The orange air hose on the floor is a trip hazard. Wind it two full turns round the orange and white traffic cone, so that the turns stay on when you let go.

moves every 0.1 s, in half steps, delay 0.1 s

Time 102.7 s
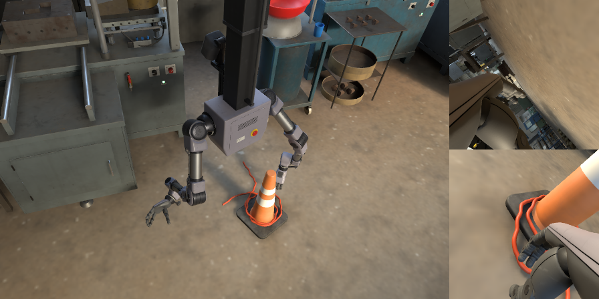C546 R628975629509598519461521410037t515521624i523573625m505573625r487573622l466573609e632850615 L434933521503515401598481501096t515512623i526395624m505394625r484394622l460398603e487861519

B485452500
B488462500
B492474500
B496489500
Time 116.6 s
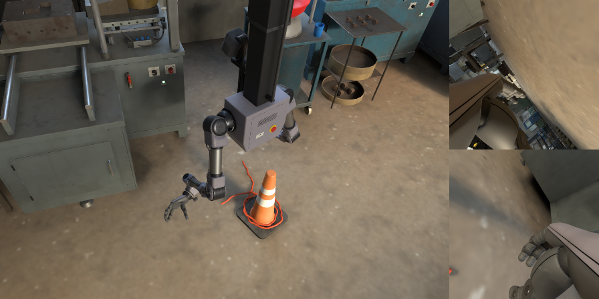C546 R553949712492593535400494493040t515520624i523574625m505574625r487575622l466575610e619867643 L451933527503515401598481500096t515512623i526395624m505394625r484394622l460398603e505861525

R462460556505518511500
R471468543503514509500
R479476531503510507500
R492488516502504504500
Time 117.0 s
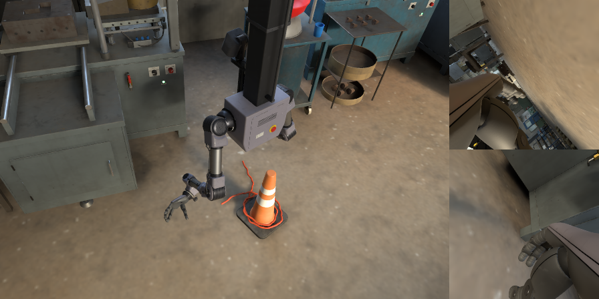C546 R545941724490591539401487505040t515520624i523574625m505574625r487575622l466575610e615868647 L451933527503515401598481500096t515512623i526395624m505394625r484394622l460398603e505861525

R497496505
hold
hold
hold
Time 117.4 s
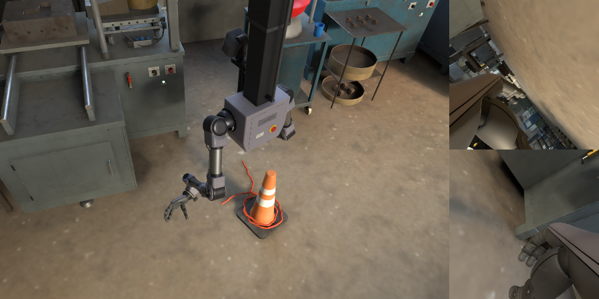C546 R544940725489591540401486506040t515520624i523574625m505574625r487575622l466575610e615868648 L451933527503515401598481500096t515512623i526395624m505394625r484394622l460398603e505861525

B500505498
B501514494
B502524489
B503533485
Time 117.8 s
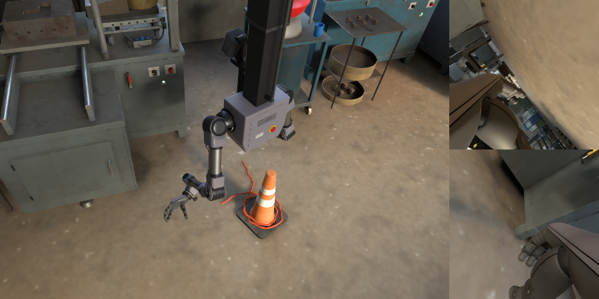C546 R544940724490591540401486507040t515520624i523574625m505574625r487575622l466575610e611868644 L448933527502515401598481499096t515512623i526395624m505394625r484394622l460398603e499861523

B503542482
B503548479
B504554476
B505561473
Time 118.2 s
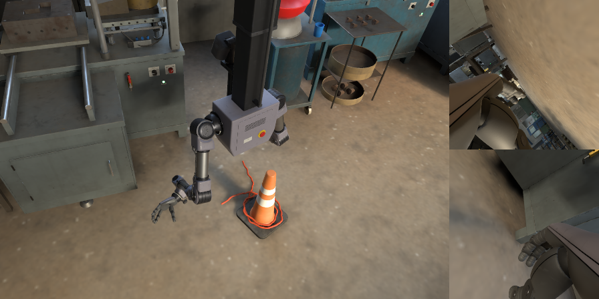C546 R534940714492591541402486513040t515520624i523574625m505574625r487575622l466575610e597868629 L427933523496515401598481493096t515512623i526395624m505394625r484394622l460398603e477861516

B506565471
B506566471
B506567470
B506567470
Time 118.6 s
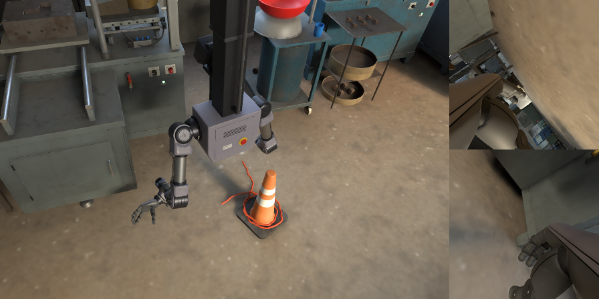C546 R520940701496591541403485522040t515520624i523574625m505574625r487575622l466575610e574868611 L396933519488515402597481485096t515512623i526395624m505394625r484394622l460398603e445861509

B506565471
B505562472
B505557475
B504552477
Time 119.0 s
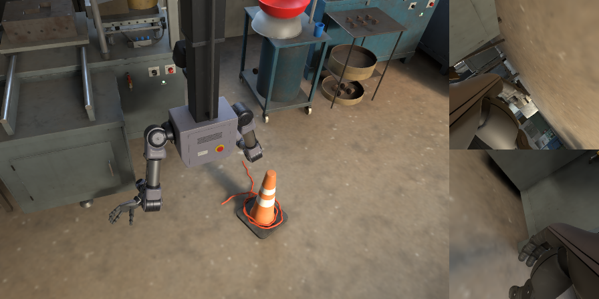C546 R505940689499591541406486530040t515520624i523574625m505574625r487575622l466575610e552868595 L366933520479515403595481476096t515512623i526395624m505394625r484394622l460398603e415861505

B503545480
B503538483
B502528488
B501520491
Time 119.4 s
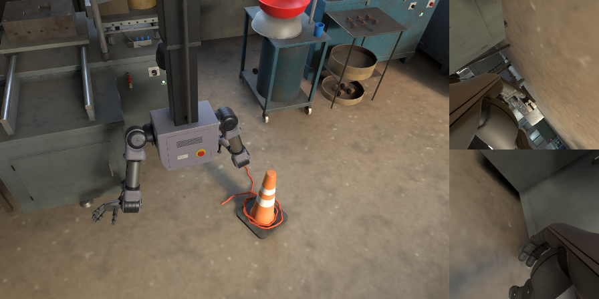C546 R494940682502591541408486535040t515520624i523574625m505574625r487575622l466575610e538868586 L345932520474515405594481471096t515512623i526395624m505394625r484394622l460398603e396861503

B501509496
hold
hold
hold
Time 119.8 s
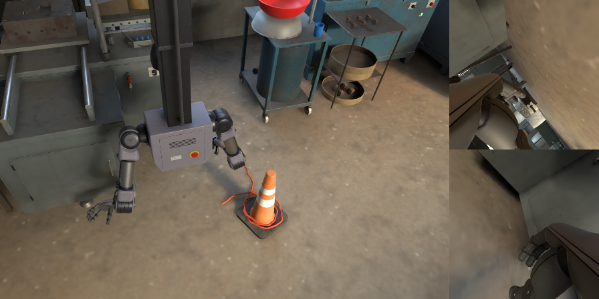C546 R492940681502591541408486537040t515520624i523574625m505574625r487575622l466575610e536868585 L342933521473515405594481470096t515512623i526395624m505394625r484394622l460398603e393861503

hold
hold
hold
hold
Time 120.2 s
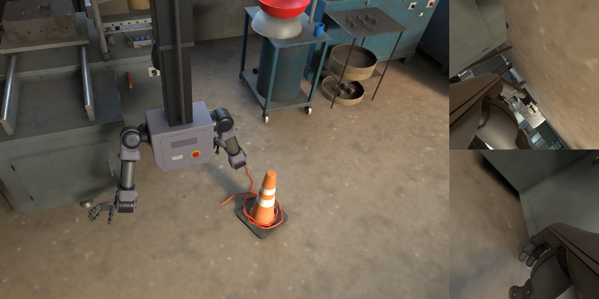C546 R493940681502591541408486536040t515520624i523574625m505574625r487575622l466575610e536868585 L342933521472515405593481470096t515512623i526395624m505394625r484394622l460398603e393861503

hold
hold
R501502498
R503512485497502501500
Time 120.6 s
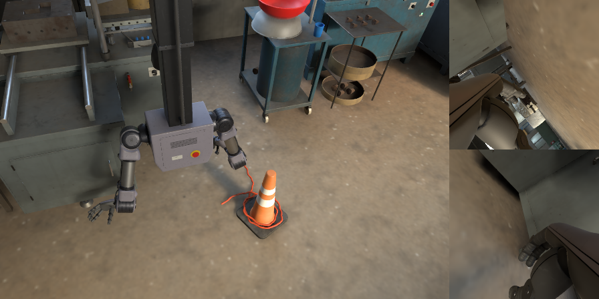C546 R493940681502591542408486536040t515520624i523574625m505574625r487575622l466575610e536868585 L343933521472515405593481470096t515512623i526395624m505394625r484394622l460398603e393861503

R510524471493506500500
R520532456490508500500
R525540445488510499500
R531548434484512499500
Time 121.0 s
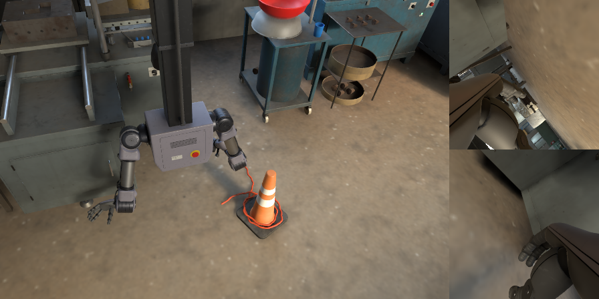C546 R496946674504593536410488541040t515520624i523574625m505574625r487575622l466575610e537868580 L342933521472515405593481470096t515512623i526395624m505394625r484394622l460398603e393861503

R533550423484514499500
R532548420484516499500
R535548417482516498500
R536544418482514498500
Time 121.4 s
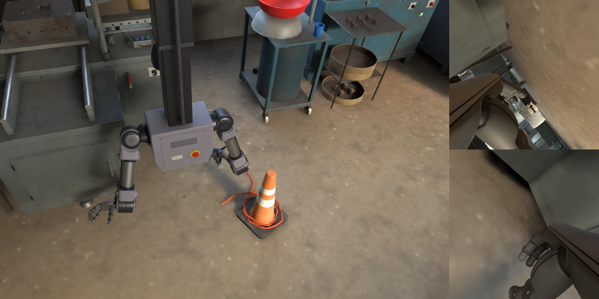C546 R503956657508597524415494552040t515520624i523574625m505574625r487575622l466575610e539867571 L342933521472515405593481470096t515512623i526395624m505394625r484394622l460398603e393861503

R537542417484514499500
R537538417485514497500
R536536415483514496500
R537534414483516496500
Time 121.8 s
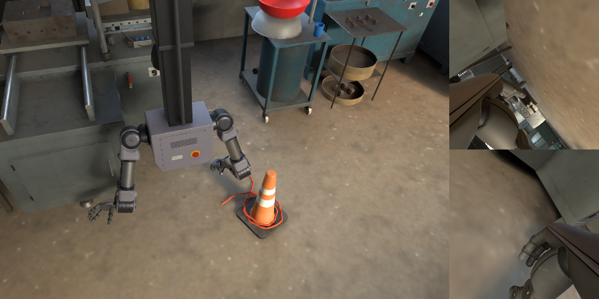C546 R511965638512599511421503561040t515520624i523574625m505574625r487575622l466575610e542864562 L342933521472515405593481470096t515512623i526395624m505394625r484394622l460398603e393861503

R538532412486516495500
R538528412486514495500
R538524412485514494500
R534520422486512495500
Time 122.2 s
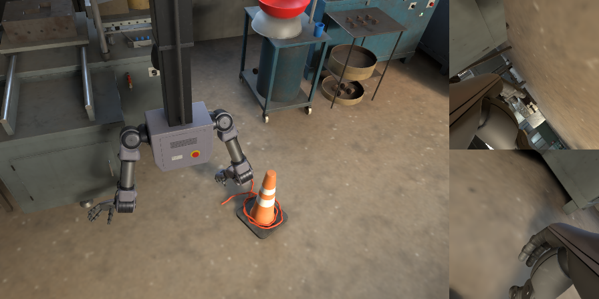C546 R520972618515599498429513569040t515520624i523574625m505574625r487575622l466575610e544861553 L342933521472515405593481470096t515512623i526395624m505394625r484394622l460398603e393861503

R528516434489510498500
R520512449492508497500
R516508462493506496500
R509504480
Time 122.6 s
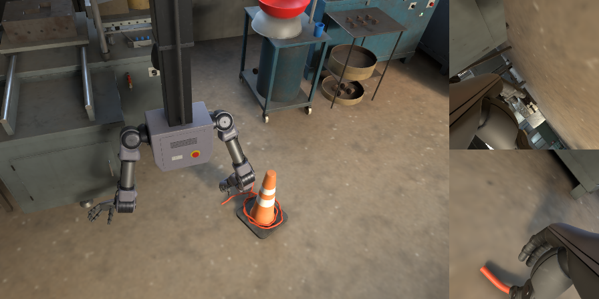C546 R525975604517598489434520573040t515520624i523574625m505574625r487575622l466575610e545859548 L342933521472515405593481470096t515512623i526395624m505394625r484394622l460398603e393861503

hold
hold
hold
R502512501501500503500t500502500i500498500m500498500r500498500
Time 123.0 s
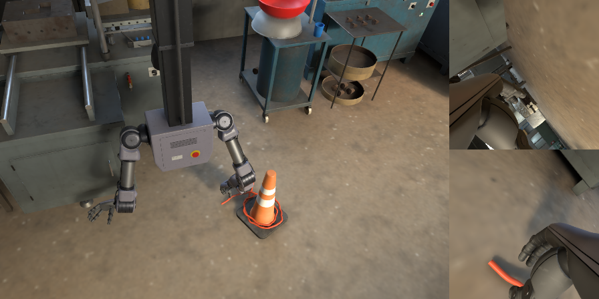C546 R526975603518598488435521573040t515520624i523574625m505574625r487575622l466575610e545859548 L342933521472515405593481470096t515512623i526395624m505394625r484394622l460398603e393861503

R504526501504502505500t500503500i500499500m500499500r500497500l501497500
R506534499507502504500t501509499i500496500m500498500
R505540496507500504500t500501500i500499500m500499500l500500499
R506544499507500504500t500506499i500496499m500497499l500499500
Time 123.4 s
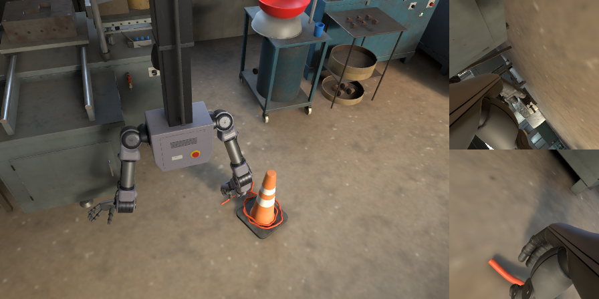C546 R527981603514599491435516574032t515525624i523571625m505573625r487572622l467573610e538863551 L342933521472515405593481470096t515512623i526395624m505394625r484394622l460398603e393861503

R506542502507500504500t500497500i500501500m500499500l500499500
R506534502505500503500i500501500
R503530502504500501500t500496501
R500526500
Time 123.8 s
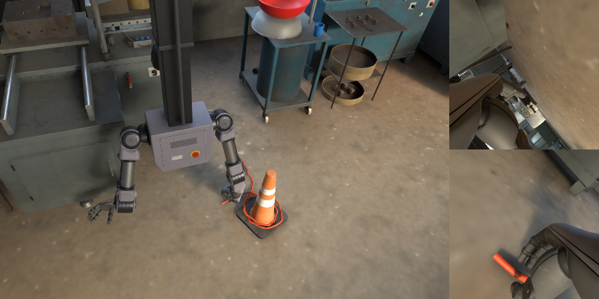C546 R528989603510599495435511575033t515523624i523571625m505571625r487572622l467572610e531867559 L342933521472515405593481470096t515512623i526395624m505394625r484394622l460398603e393861503

R498520499
R498512499500500500500
hold
hold
